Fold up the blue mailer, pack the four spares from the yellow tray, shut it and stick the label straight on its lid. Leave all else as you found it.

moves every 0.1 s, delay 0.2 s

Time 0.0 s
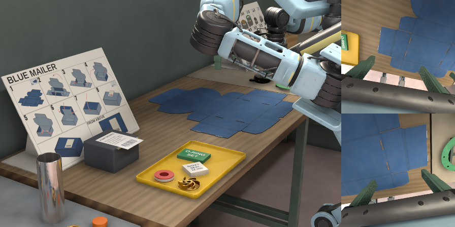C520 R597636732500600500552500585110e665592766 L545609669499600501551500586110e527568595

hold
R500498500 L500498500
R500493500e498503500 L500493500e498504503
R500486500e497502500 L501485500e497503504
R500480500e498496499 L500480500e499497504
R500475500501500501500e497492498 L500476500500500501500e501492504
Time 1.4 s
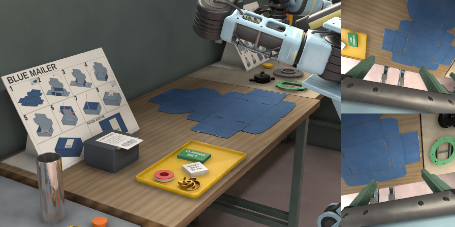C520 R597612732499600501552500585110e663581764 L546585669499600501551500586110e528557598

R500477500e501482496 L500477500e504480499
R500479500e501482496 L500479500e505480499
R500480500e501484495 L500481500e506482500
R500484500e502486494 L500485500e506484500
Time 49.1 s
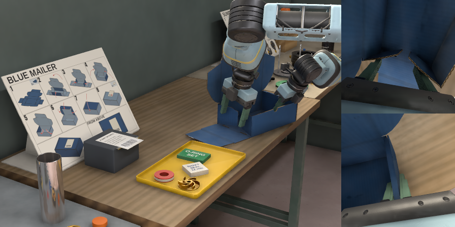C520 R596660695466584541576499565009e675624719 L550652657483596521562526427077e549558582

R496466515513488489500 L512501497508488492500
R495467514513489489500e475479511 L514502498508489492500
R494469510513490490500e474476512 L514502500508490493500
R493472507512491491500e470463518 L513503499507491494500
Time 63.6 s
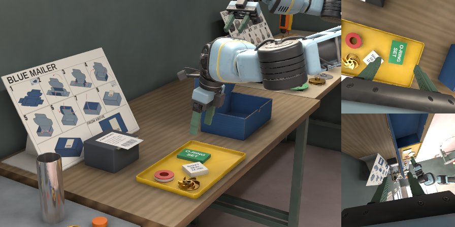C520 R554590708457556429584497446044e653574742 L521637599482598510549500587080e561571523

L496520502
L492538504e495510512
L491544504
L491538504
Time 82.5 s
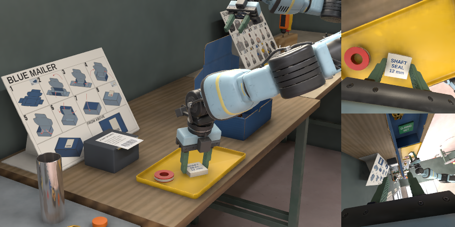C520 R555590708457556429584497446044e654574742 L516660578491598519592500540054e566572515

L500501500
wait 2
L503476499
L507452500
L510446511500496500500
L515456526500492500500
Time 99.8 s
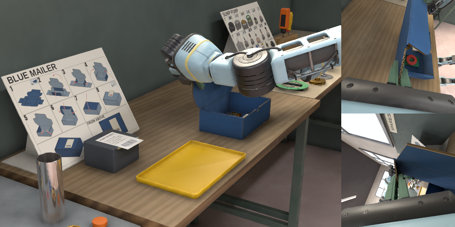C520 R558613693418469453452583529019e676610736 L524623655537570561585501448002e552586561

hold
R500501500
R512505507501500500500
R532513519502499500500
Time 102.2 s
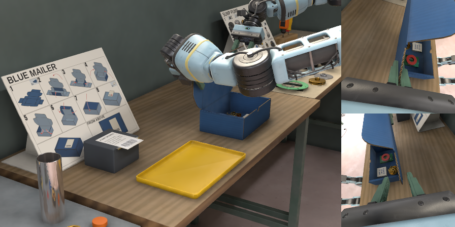C520 R559619713462569439414498551043e654560744 L524623655537570561585500447002e552586561

R495510491500500500460
R499503498501500500470
hold
R500500500500500500500
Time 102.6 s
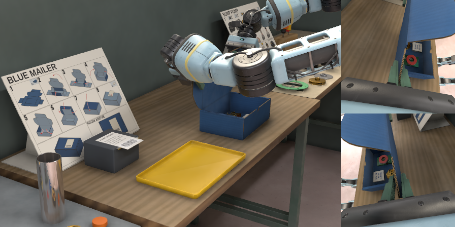C520 R556625708462570439414498551003e650563742 L524623655537570561585500447002e552586561

hold
hold
R501501498501514502500e513486509 L501501500501485501500e503500476
R503501497501528503500 L501501500503471503500
R506501494500531503500 L505500498503468503500
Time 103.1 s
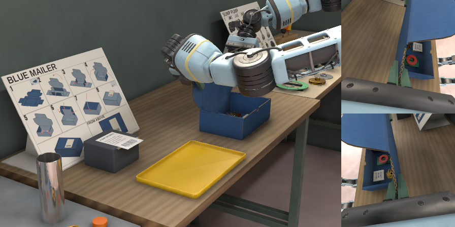C520 R556625708461570440415498553002e652560743 L524623655535570562587501450002e552586557

R505502495500529502500 L506500499502471501500
R503502496499524501500 L504500500502476500500
R502502498499516500500 L503500501501484500500
R501502498500511499500 L502500501501489500500
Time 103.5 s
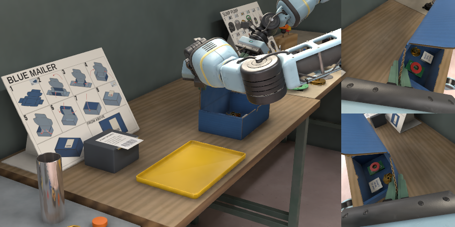C520 R558625706435567463446494584002e654543742 L525623654501567574600506493002e555585542

R500502499500510499500 L502500502501491500500
R499501499500509500500e490488488 L502500502501491500500
R499502500500509500500e497498496 L502500502501491500500e503507499
R500502499500509500500 L502500502501491500500
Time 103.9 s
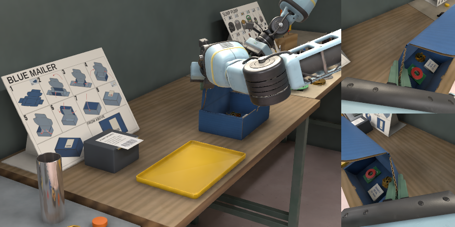C520 R559624705429565475462494592002e650534736 L526623654488566574599506510002e556585540

R501502498500510500500e493496493 L502500501501490500500e505513500
R500502497499516500500 L502501501502484500500e508520502
R500502496499523501500e484498485 L503501501502477500500
R500502495499528502500e484506488 L504501502503472500500
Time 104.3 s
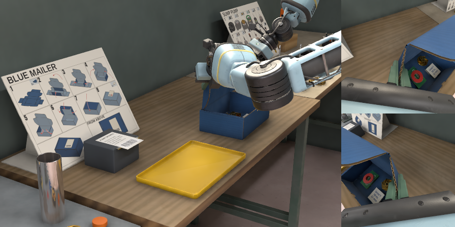C520 R559624705425564486477494597002e647531733 L527624654477565572596506526002e558591539

R500503494498531503500e484518493 L504501503504468500500
R498502494498533503500e482530494 L503501503504466500500
R498503494497534504500e482541496 L503502503505465500500
R500503494498531506500e481543491 L504502502507468501500
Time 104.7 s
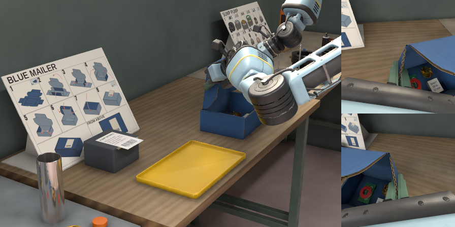C520 R559625703423561519522496598002e640538729 L529624655447561558576504565002e562603548

R504505493502524512500 L507504499510475507500
R508508492506515518500e483540484 L511507495513483514500
R511511491511507523500e489551489 L513511491515492520500
R513514491514502525500e496562491 L514514490516498524500
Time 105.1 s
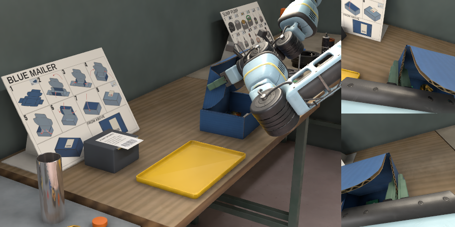C520 R561626700430550550559502580002e632555724 L532624655422550538543498590002e569615558

R512515491515501526500e502565489 L513516490515499525500
R511516492515501525528e506563485 L512518491515499524500
R508512495510500517500e506543489 L509514494510500516500
R504506497504500507500 L505508497
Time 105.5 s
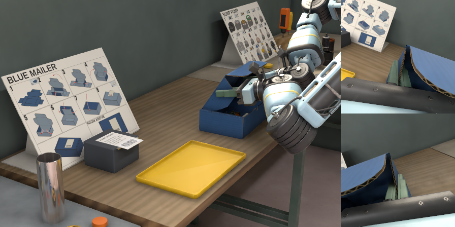C520 R567632696420509559560509580002e632581719 L538629651410508542542491591002e579623551

hold
R500501499
R512501491e507511503
R526501481e515525504
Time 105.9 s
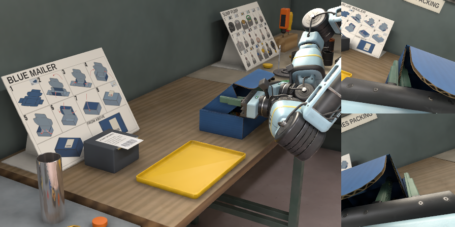C520 R568634695420497559559510580030e633586718 L540631650410496543543490590002e581624551

R534502475e523537504
R534501476e533546504
R531500502e548540519
R527499535500499499500e560522538
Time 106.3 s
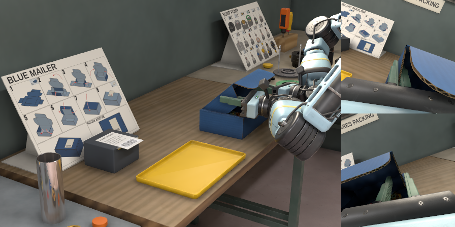C520 R580634687420498559559510580030e643601719 L540631650410496543543490590002e581624551

R511494545502490490500e560492552
R494487537503479478500e548459557
R482481523504474472500e531436551
R480483513503473470500e519431538
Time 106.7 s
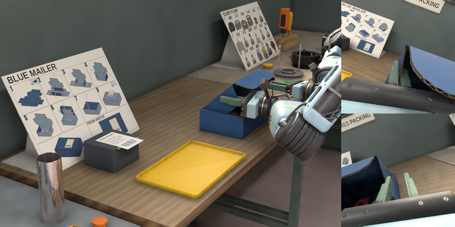C520 R588633699415506551552502586030e666598739 L540631650410496543543490590002e581624551

R482484507503475471527e512432526
R487486501502477474500e505438515
R490487497502479477500e498441507
R493490495502481478500
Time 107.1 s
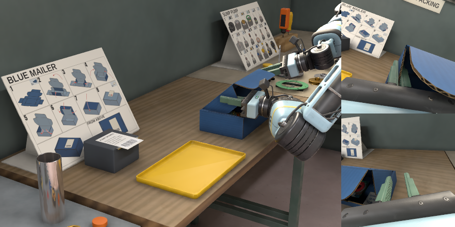C520 R580625705412543519513483598044e672569752 L540631650410496543543490590002e581624551

R496489494501484481500 L499503500500500499500
R498491493501487484500
R499493493501488485500
R499493494501489486500
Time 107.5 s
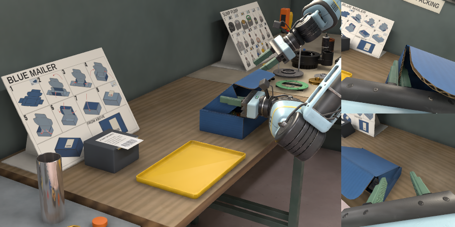C520 R577620703426567498481482597057e668548750 L540632650410496543543490590002e581624551

R499493495502489486500
R500493495502489486500e484464480
R499492495501490487500e489479486 Le501497500
R499493495501490488500e492494492
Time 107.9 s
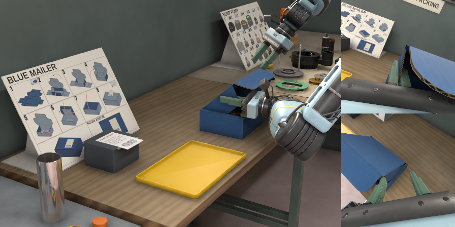C520 R576617700443581489462485591057e662530742 L540632650410496543543490590002e581624551

R501495494501489487500e492508499
R501491493501488487500e493515502
R499489494501488487500e490512499 L499502500
R499494488502485482500
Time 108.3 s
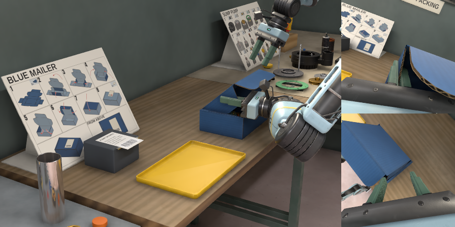C520 R576613698461590483446493584057e658531741 L540632650410495543543490590002e581624551

R494488476503479476500
R488488462503476473500
R483495452502480477500e440512442
R482504450502485483500e448516440
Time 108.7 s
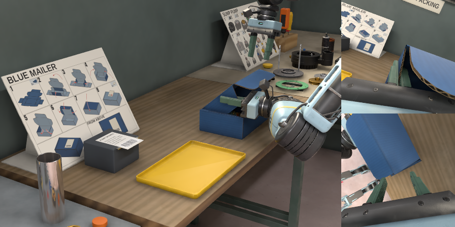C520 R574609690495598480426510567057e641535730 L540632650410496543543490590002e581624551

R483513456502489487500e459523444
R487523467501492491500e470526455
R492531480e483524474
R496529492e492518490
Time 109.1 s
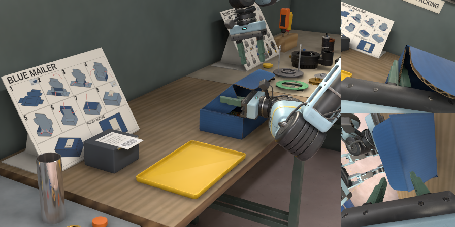C520 R567612670524596484418529550057e622545706 L540632650410496543543490590002e581624551

R498516498
hold
hold
L499501500499499498528
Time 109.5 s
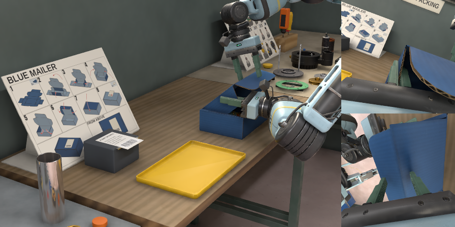C520 R566621666526595484418530549057e621549703 L540632650410495543543490590002e581624551

R500502501500500499500
L499501500499500499500
hold
L502499500
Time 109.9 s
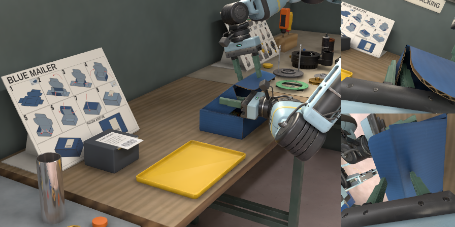C520 R565621666526595485418530549057e620549703 L540632650409496542542490590026e581624551

L515500493
L530501486e510504488
R501500500 L539501482e512505486
L536500480e512503484
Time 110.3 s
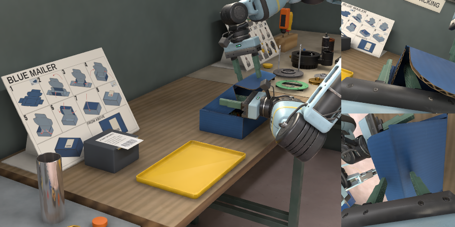C520 R565621666526595484418530549057e621549703 L544633648410497543543490590030e583625548

L512501470496505499500e499486465
L483501460490511498500e481460444
L465499469482520496500
L461495486476527495500
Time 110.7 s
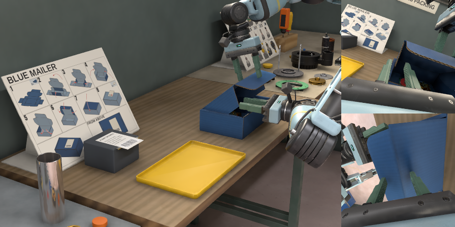C520 R566621666526595484418530549057e621549703 L554633637412500547547494588030e582618533

L468493500477525495500
L477494509480521495500
L482495513482519496500
L482495513484518496470
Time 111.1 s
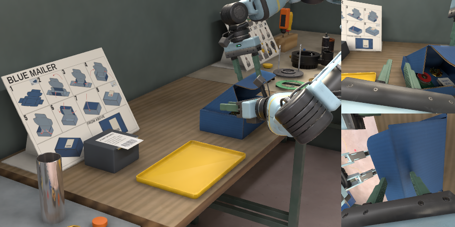C520 R566621666526595485418530549057e621549703 L539631632433525570574515565030e571593519

L485497513486516496500
L487498512487514497500
L489498512488513497500
L490498512489513497500e481468519
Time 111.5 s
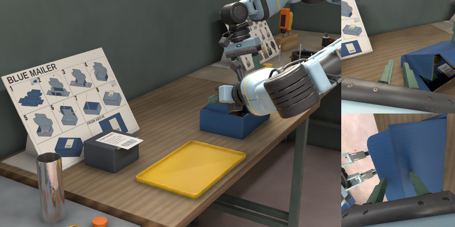C520 R566621666526595485418530549057e621549703 L532629637454545577589523540009e563581522

L490499512489512497500
L490498512489512497500
L491499511489511497500
L492499511491510498500
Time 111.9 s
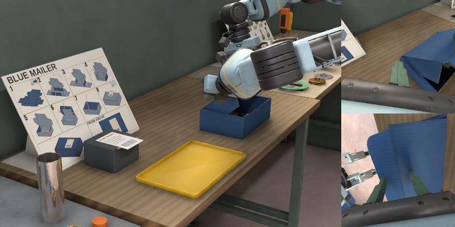C520 R566621666526595485418530549057e621549703 L527628643470559575595524519000e555567532

L493499510491509498500
L492499509491508498500e492477528
L492499510492508499500e495491520
L494501510492509498500e495505518
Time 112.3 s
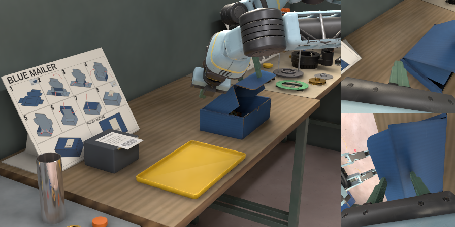C520 R566621666526595485418530549057e621549703 L523627647483570569597523501000e551553544

L494499511492509498500e496509516
L494500510492509498500
L495503518490511498500
L498511530486515497500
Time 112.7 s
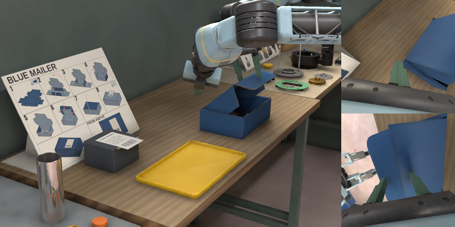C520 R566621666526595485418530549057e621549703 L520627652493578562597519486000e549556552

L501515539483518496500
L508521544485517497500
L515526546488514498500
L522534542490510498500
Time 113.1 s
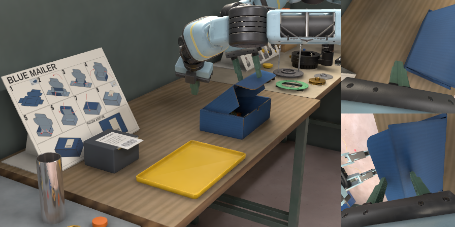C520 R566621666526595485418530549057e621549703 L520631665510589544592509461000e549562579

R501501500501500501497 L525537535493507499500
R502505500505501508500 L526531519496504500500
R505509499510502517496 L525520504e500502501
R506511499513501522500 L518511496
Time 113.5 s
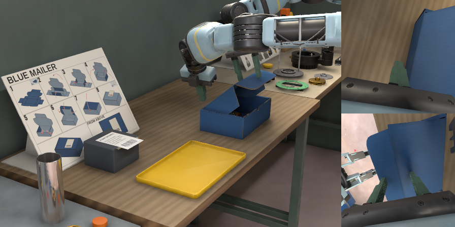C520 R566621666524596486418528549054e622547704 L530646682519594530585500447000e557573602

R504511499515500524494e509466500 L509504497
R501510500515500524500e504465485
R500510501515500524497
R499510502515501524500
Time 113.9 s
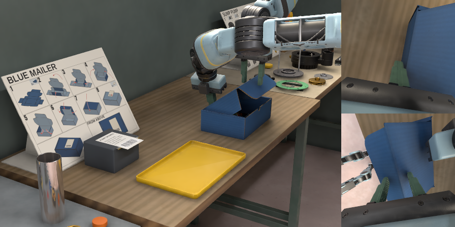C520 R567625666490599506415488552045e625533705 L536650682518594529585500447000e555571600

R499509503515501524500e495487469
R498508503515500524493e491509485
R496507503515500525500e488529497 L500501500
R496508502514500524500e486541500
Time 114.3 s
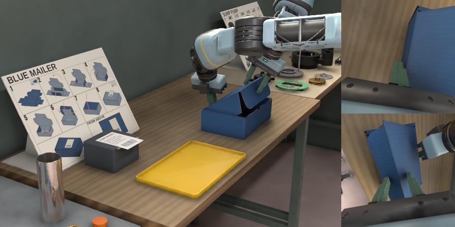C520 R567629666457586527427449544037e623528694 L536650682518594530585501447000e555571600

R497509501513500522500e487545498
R500512499509501516497e491541500
R505519496e494539504
R505517496e498528508
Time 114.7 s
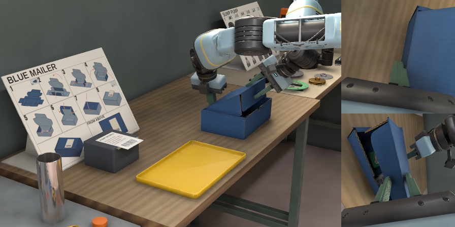C520 R567633666432561541448421531034e618544694 L536650682518594530585501447000e556571600

hold
hold
R499501501
hold
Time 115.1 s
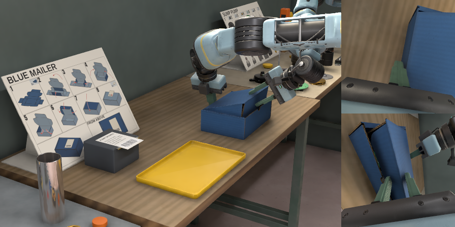C520 R569638665430558543451418530034e618552695 L536650682518594529585500447000e555571600

R501502500496500493516e504504514
R504504498490500482500e509503530
R506505497485500475500 L500500500
R506505496483501473500
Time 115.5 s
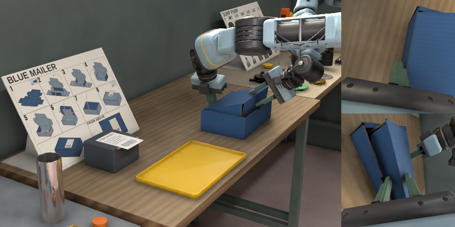C520 R569638665435565540445424533042e620552701 L536650682518594530585500447000e555572600

R506504495483500473500
R506506495483500473500
R504507497486500479500
R502510498491500487500
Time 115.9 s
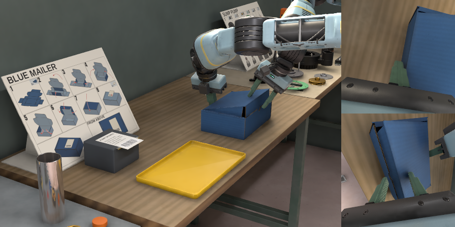C520 R572640663467592521422461548050e624553711 L536650682518594529585500447000e555572599

R502513499495500492500
R502514499497500494500
R501510499498500496500e499506498
R501505500e499501498
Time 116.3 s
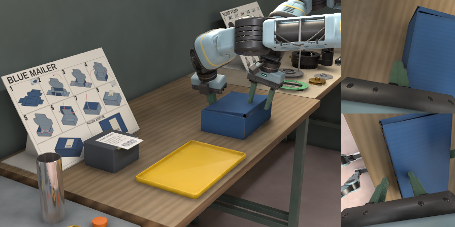C520 R573644662485599509416483552050e624558712 L536650682518594529585500447000e555572600

hold
hold
R498481507499511500476 L492475499500500501530
R496464514497523501500 L483453495501499503500
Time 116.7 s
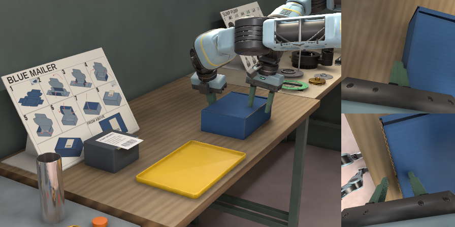C520 R573646662488599507416485552050e624558712 L536650682518594529585500447000e555572600

R493466520496531502500 L477458479502498509500e487464468
R494481522496536502500 L477480460503498514500e485468452
R491486524496540503500 L474489449505497517500e487471441
R490486526495543503500 L473491444506497518500e492473438
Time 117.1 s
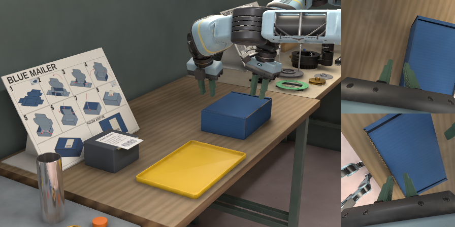C520 R571635669488599507440487579026e628552718 L529636675508595531585510449030e550558587

R491486527494545503500e509493512 L475493441505497518500e497482437
R492486527495545503500e508492511 L476492442505497518500e503493435
R491485528495545503500e508493510 L474492443505497519500e507504435
R491486527495544503500e508495509 L472495441505497518500e511513435
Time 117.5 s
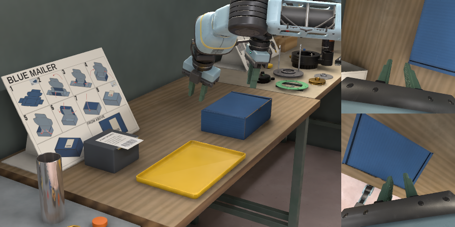C520 R568628680488599507501493600026e632549723 L518632651481590539581537455030e548550559

R493490519496531502500e506495506 L470497442505498518500
R497496507499513501500e503497502 L470500443504498517500
L470501443504497516500
R500501500500500500500 L470502442504497516500
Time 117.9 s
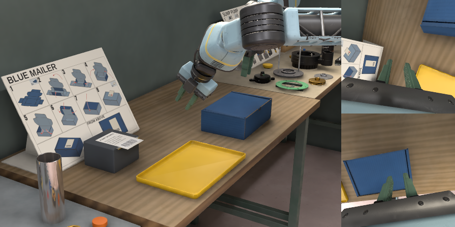C520 R564623690488599507552500586026e634547725 L505630625456578545570561462030e555556533

L470501442504497516500
L470500442505497516500
L473500448504498515500
L478500457503498512500
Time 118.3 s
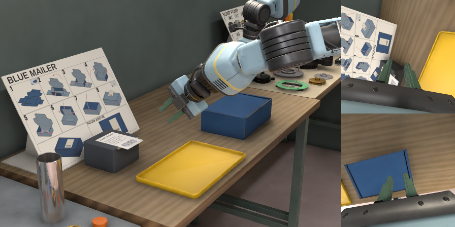C520 R564623690488599507553500585026e634548725 L492630600438563547555578469030e565563515

L481500464503498511500
L486500472502499508500
L493500487
hold
